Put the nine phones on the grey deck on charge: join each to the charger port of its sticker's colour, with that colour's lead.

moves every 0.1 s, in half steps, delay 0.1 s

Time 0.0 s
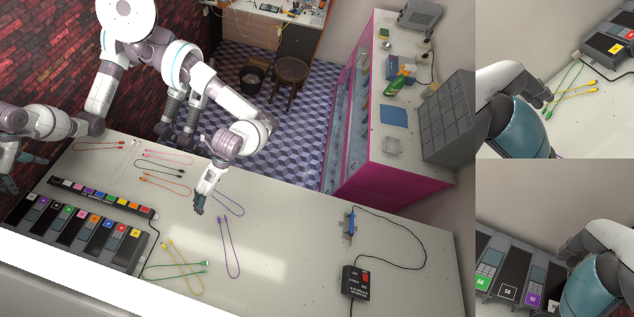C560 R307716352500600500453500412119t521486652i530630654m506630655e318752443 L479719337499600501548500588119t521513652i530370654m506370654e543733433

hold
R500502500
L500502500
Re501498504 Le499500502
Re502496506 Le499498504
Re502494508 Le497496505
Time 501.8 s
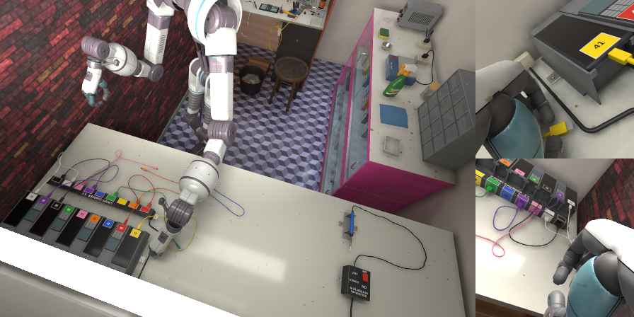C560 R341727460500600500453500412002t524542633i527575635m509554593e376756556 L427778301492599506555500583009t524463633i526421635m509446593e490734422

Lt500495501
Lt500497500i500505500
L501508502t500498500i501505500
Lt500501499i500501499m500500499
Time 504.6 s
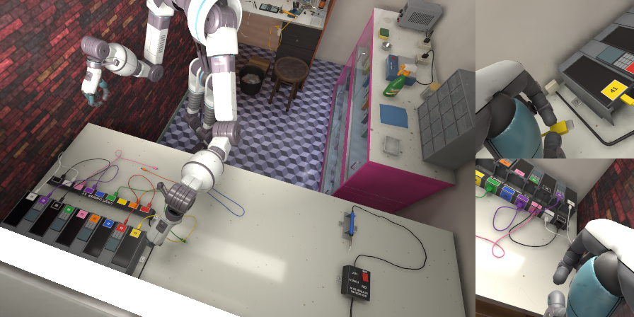C560 R341727459500600500453500412002t524542633i527575635m509554593e376756556 L434744305492600505555500583002t524458633i527427635m509444579e497730418

L511406564500478500500t501489495i502511494
L499418580500468500500
L483438593502456499500
L468458602502450499500
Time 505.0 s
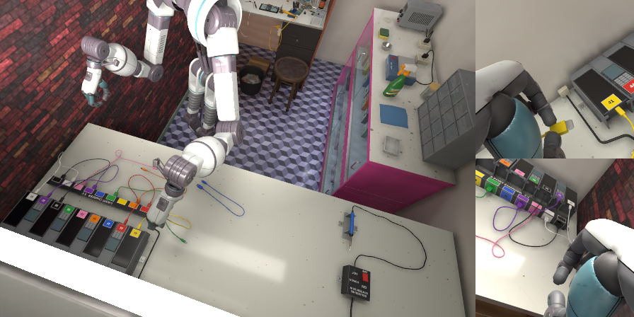C560 R342727459500600500453500412002t524542633i527575635m509554593e376756555 L436722320490600503538501593001t524457633i527427636m509444579e499734423

L455480606501444498500
L446496604501440498500
L436510599501436498500
L431520588501436498500
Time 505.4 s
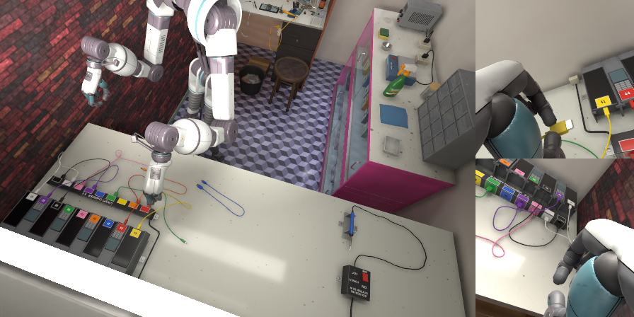C560 R341727459500600500453500412002t524542633i527575635m509554593e376756555 L428718339490600499502501600001t524457633i527427636m509444579e491740430

L433526567501444496500e405520539
L441528545501454496500e380522558
L446530535501458498500e360520576
L437540534501452498500e356512584
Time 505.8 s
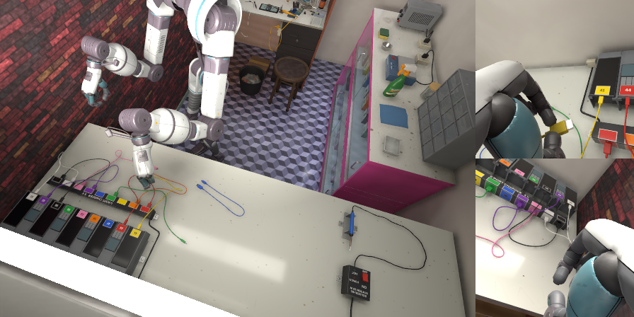C560 R341727459500600500453500412002t524542633i527575635m509554593e376755555 L415722354492600495462501592001t524457633i527427636m509444579e470746440

L420552533501442496500e352496585
L409564530500438494500e355480580
L405574523500438494500e369468569
L413582516499440496500e389462553
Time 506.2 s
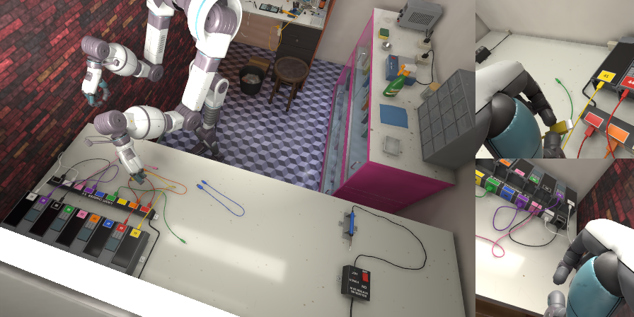C560 R341727459500600500453500412002t524542633i527575635m509554593e376755556 L400733360495600494429500570001t524457633i527427636m509444579e439745457

L424592511499444496500e411460538
L442600503499452496500
L461602495499460498500e465472496
L476600491500468500500e492484480
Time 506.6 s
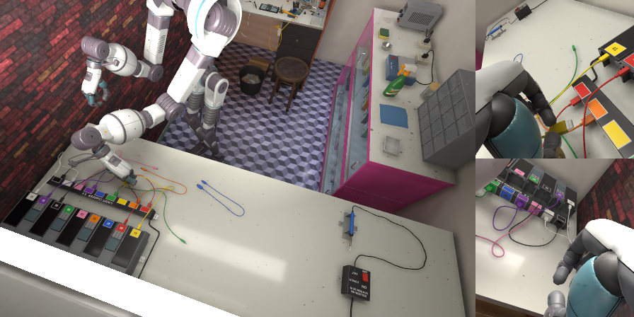C560 R341727459500600500453500412002t524542633i527575635m509554593e376755556 L384752363500600493407503535001t524457633i527427636m509444579e420737465

L485586486500480500500e510494470
L491564486500490500500e519500467
L496546489e525504472
L498528492e519506482
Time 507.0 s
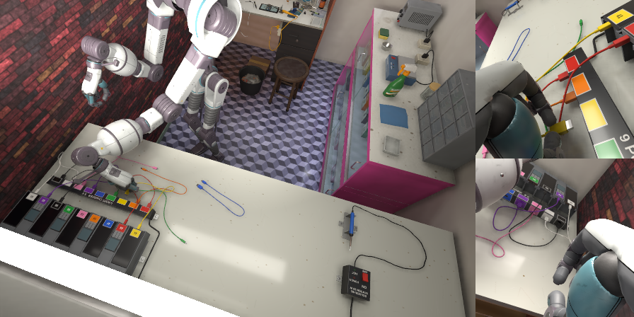C560 R341727459500600500453500412002t524542633i527575635m509554593e376755556 L380771360503600494402504519001t524457633i527427636m509444579e421735457

L499512498e510504493
Lt501490496i502510495m500500499
L500498500t501494498i501507497
Lt501495498i501506497
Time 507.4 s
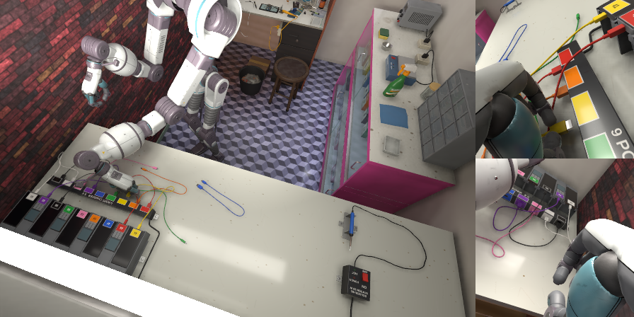C560 R341727459500600500453500412002t524542633i527575635m509554593e376755555 L380774359503600494402504519001t524457633i527427636m509444579e423735456

hold
hold
L498498494496500501500
L499498490494500500500e512502490
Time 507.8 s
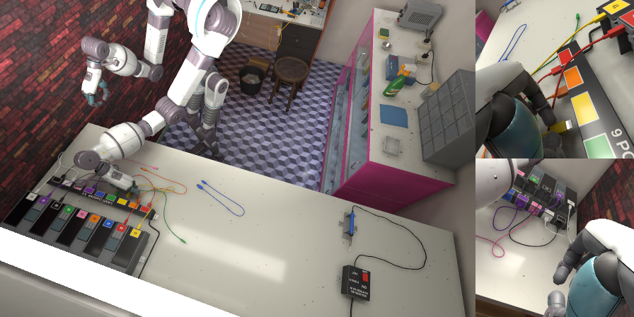C560 R341727459500600500453500412002t524542633i527575635m509554593e376755556 L380774359502600494402504519002t524457633i527427636m509444578e423736456

L499498490e514502485
L500498492e510500486
Le505500494
hold
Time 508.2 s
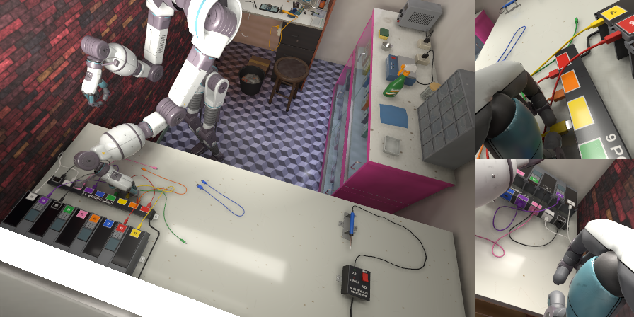C560 R341727459500600500453500412002t524542633i527575635m509554593e376756556 L380774357503600491402504519002t524457633i527427636m509444578e425736454

hold
hold
L499502498500502500500
L499502496
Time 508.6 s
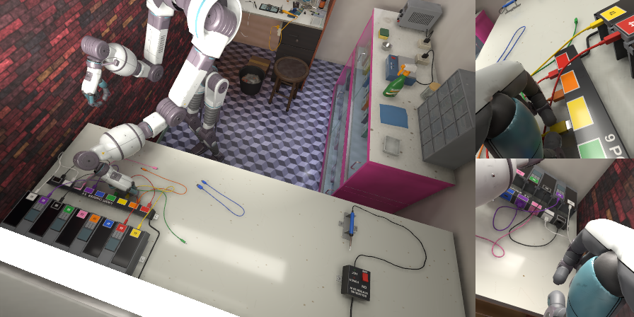C560 R341727459500600500453500412002t524542633i527575635m509554593e376756555 L380773357502600491402504519002t524457633i527427636m509444578e425736454

L498502494e508498491
L498500494e507498489
Le503498495
Lt501493497i502508496
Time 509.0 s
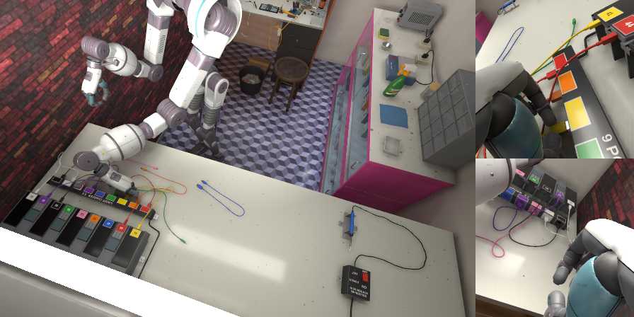C560 R341727459500600500453500412002t524542633i527575635m509554593e376756556 L379774356502600491402504520002t524457633i527427636m509444578e426735452

Lt501492497
Lt501491496i502510495
Lt502488495i502512493
L496500495t502486493i502515491
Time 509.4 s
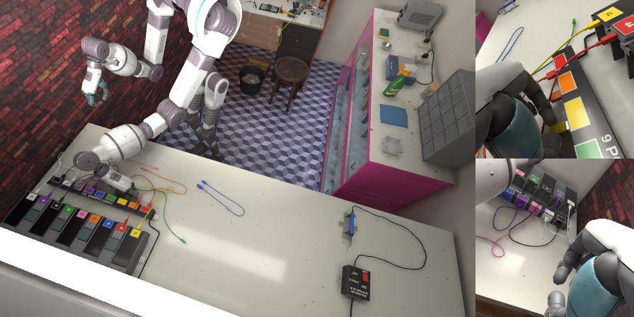C560 R341727459500600500453500412002t524542633i527575635m509554593e376756556 L379774356502600491402504520001t524457633i527427636m509444578e426735452

L496500493501498498500t503485493i503516491
L497500490
L496500489t503485493
hold
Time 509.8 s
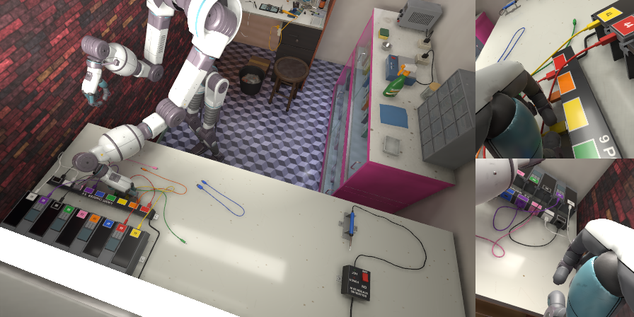C560 R341727460500600500453500412002t524542633i527575635m509554593e376756556 L379774356503600491402505519001t523457633i528427636m509444578e425734451

hold
hold
hold
L498500492
L496500489t505480489i502521487m500500501
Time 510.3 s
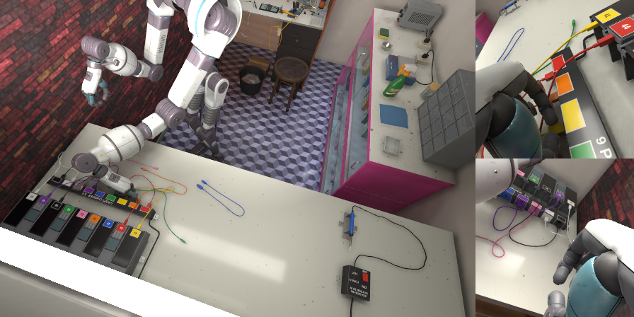C560 R341727460500600500453500412002t524542633i527575635m509554593e376756556 L379774355503600491402505519001t522457633i529427636m509444578e425734451

L496500487t506478488i502522486
L496502487t507477488i503523485
hold
L498502492
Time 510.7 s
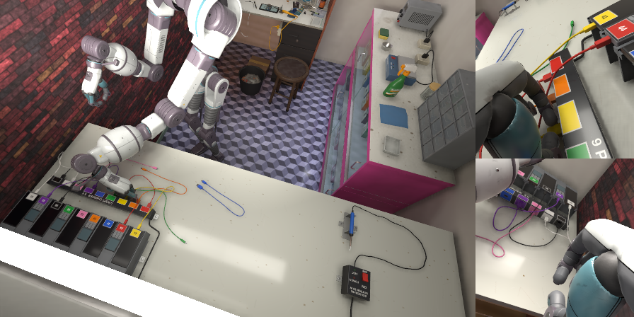C560 R341727460500600500453500412002t524542633i527575635m509554593e376756556 L378773354504600491402505519001t521456633i528427636m509444579e424733450

hold
hold
L499502498t508480490i504521487m500500499
L501502502t506485493i503516491
L501502502500500500500t502495498i501506497m500499500
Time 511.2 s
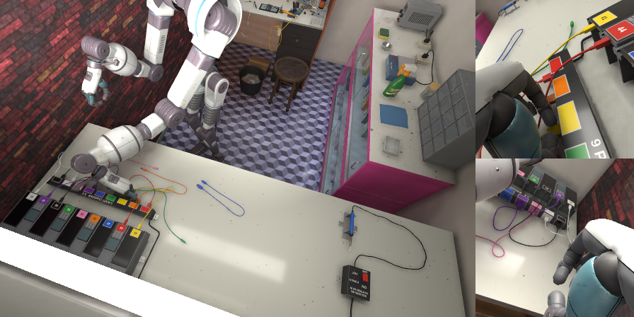C560 R341727459500600500453500412002t524542633i527575635m509554593e376756556 L378773354503600491402505519001t521457633i528427637m509444578e424733450

Lt499500500i499500500m500500501
Lt499501500i499499500
Lt499501500i499498500
Lt500502500i500498500
Lt500503500i500497500
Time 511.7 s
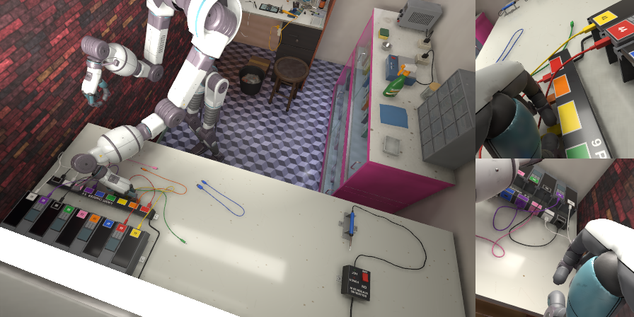C560 R341727459500600500453500412002t524542633i527575635m509554593e376756556 L378773354503600491402505519002t520457633i527426636m509444579e424733450

Lt500503500
Lt500503500
Lt500503500
L499500502
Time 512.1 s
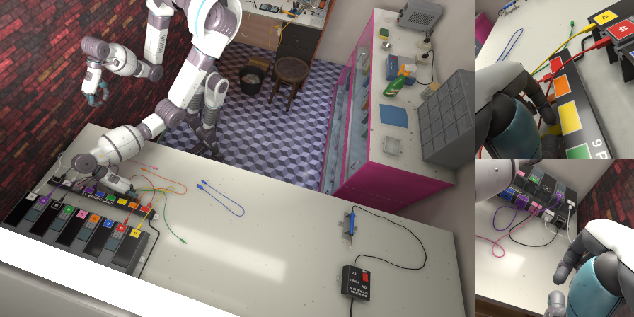C560 R341727459500600500453500412002t524542633i527575635m509554593e376756556 L379773354503600491402505519005t520459632i527423637m509444579e424733450

L504502511498502507500t500503501e519516509
L508506520497502511500t499503501e533532519
L512508526499502509500e527532525
L510510526t501499500m500501504e512522526
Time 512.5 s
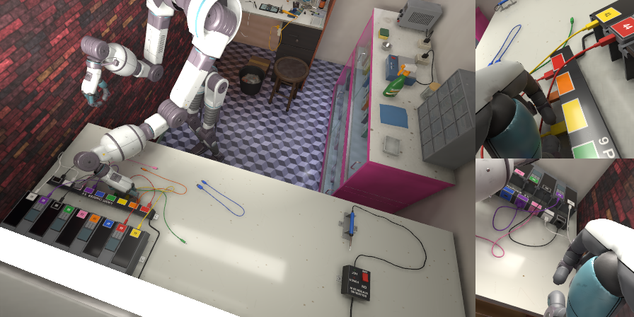C560 R341727459500600500453500412002t524542633i527575635m509554593e376755556 L379774356498599490402500520008t520462633i527423637m509444579e428737452

L504504513t503498500i500501499m500500507
L501502504m500500507
Lt502499500m500500507
Lt502499500i500502499m499501507
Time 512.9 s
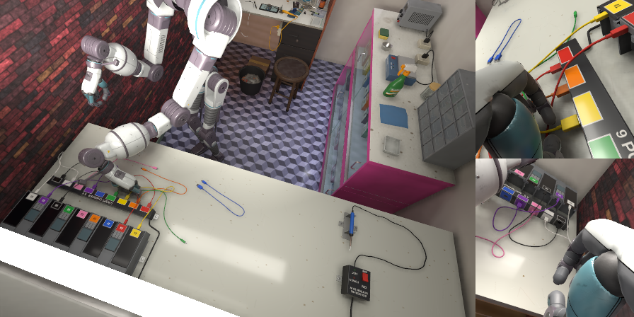C560 R341727459500600500453500412002t524542633i527575635m509554593e376755556 L380775360497599490402499520006t522460633i527423636m509445586e430740456

Lt501496500i500505500
Li500505500
Lt500496500i500505500m500500501
Lt500497500i500505500
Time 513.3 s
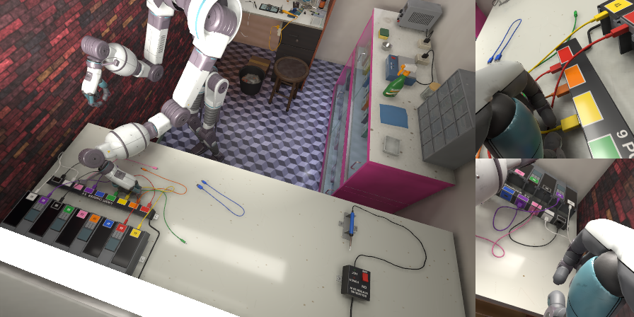C560 R341727459500600500453500412002t524542633i527575635m509554593e376755556 L381775360497599490402499520000t524457633i527427636m508446592e430740456

Lt500497500i500505500
Lt500496500i501505500
Lt500496500i501505499
Lt500496500i501505499
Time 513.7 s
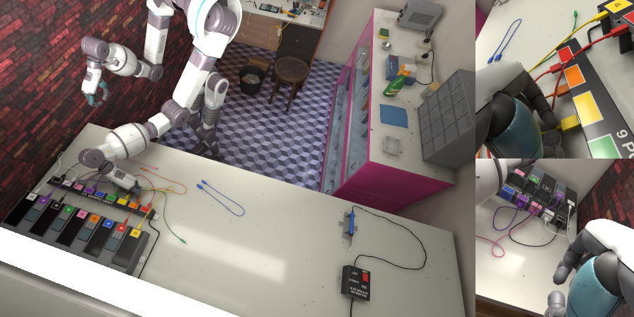C560 R341727459500600500453500412002t524542633i527575635m509554593e376755556 L381775360497599490402499520000t524454633i527433636m508446593e430740456

L500498500t500495499i500505498
L499494498t500498499i500501499
L497496497t501495497i501506497m500500499
L496502495t501490494i502511493m500500496
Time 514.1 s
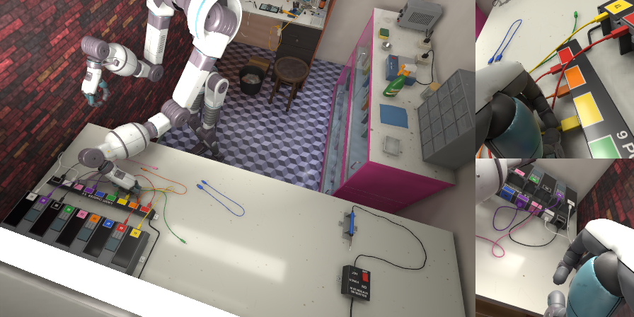C560 R341727459500600500453500412002t524542633i527575635m509554593e376755556 L381774359497599490402499520000t524452634i527434636m508446593e430739455

L497504490t502486492i503515491
L498502488m500500496
L496500489m500500496
L496500487m500500496
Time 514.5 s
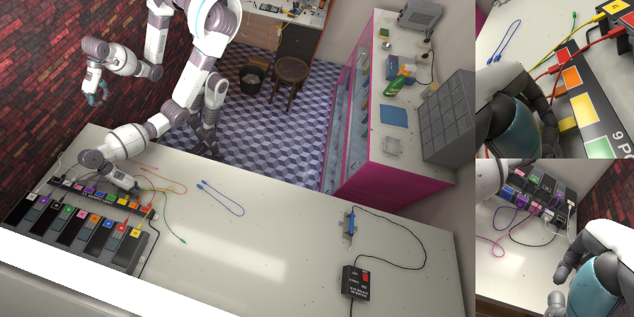C560 R341727460500600500453500412002t524542633i527575635m509554593e376755556 L380775358497599490402499520000t522450632i528437635m508446587e429739454

L496500487m500500496
L496500487m500500496
Lm500500496
Lm500500496
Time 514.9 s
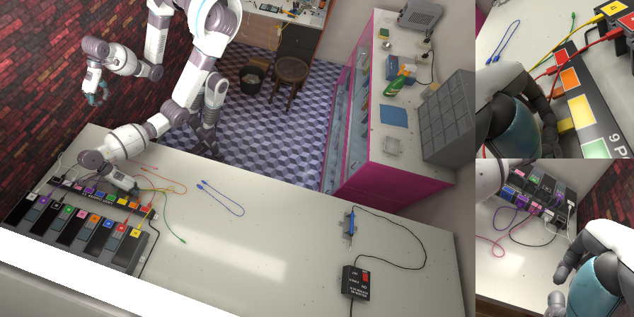C560 R342727460500600500453500412002t524542633i527575635m509554593e376755556 L380775358497599490402499520000t522450632i528436635m508446583e429738454

Lm500499497
L496500489
hold
L499500496
L499500502
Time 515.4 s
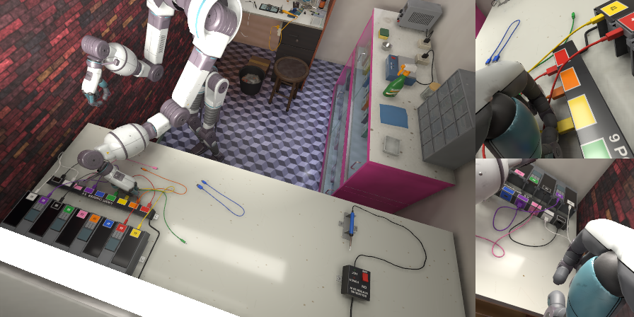C560 R342727460500600500453500412002t524542633i527575635m509554593e376755556 L380775358497599490402499520000t522450632i528436635m508445579e429738454

L499502502t503493496i501506495m500500503
Lt502504500i499495499m500501508
Lt502511501i498487500m500500510
Lt502513502i498486501m500499506
